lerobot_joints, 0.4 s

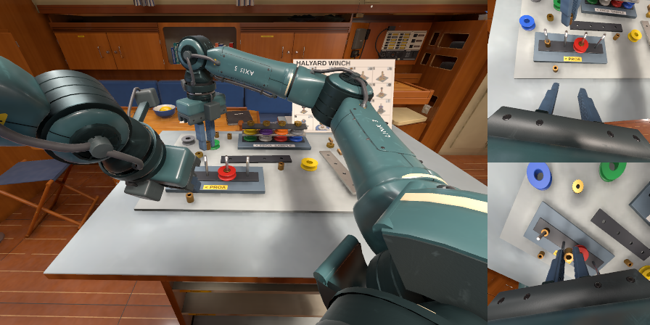R joints 105 46 -89 81 -81 103 28, 519 -284 120, 0 0 -100, 15 -99 0, 17. L joints 149 -5 -123 105 -52 24 36, 384 -155 137, 35 -47 -81, -81 -59 0, 38. Torso joints 252. Base. Head -40 33. Camera 97 -57 369, 64 -54 -55, -64 -77 0
{"right_j1.pos": 104.9, "right_j2.pos": 46.2, "right_j3.pos": -88.9, "right_j4.pos": 81.0, "right_j5.pos": -81.5, "right_j6.pos": 103.3, "right_j7.pos": 27.5, "right_grip.pos": 15, "left_j1.pos": 149.4, "left_j2.pos": -5.0, "left_j3.pos": -122.7, "left_j4.pos": 105.2, "left_j5.pos": -52.4, "left_j6.pos": 23.9, "left_j7.pos": 36.5, "left_grip.pos": 34, "t1.pos": 251.8, "forward.pos": 0.0, "left.pos": 0.0, "turn_left.pos": 0.0, "pan.pos": -40.0, "tilt.pos": 33.4}

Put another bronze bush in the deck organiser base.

{"right_j1.pos": 104.9, "right_j2.pos": 46.3, "right_j3.pos": -88.5, "right_j4.pos": 84.4, "right_j5.pos": -80.8, "right_j6.pos": 103.2, "right_j7.pos": 32.4, "right_grip.pos": 0, "left_j1.pos": 149.5, "left_j2.pos": -5.0, "left_j3.pos": -122.8, "left_j4.pos": 105.2, "left_j5.pos": -52.4, "left_j6.pos": 23.8, "left_j7.pos": 36.5, "left_grip.pos": 34, "t1.pos": 251.8, "forward.pos": -0.1, "left.pos": 0.0, "turn_left.pos": 0.0, "pan.pos": -40.0, "tilt.pos": 33.4}
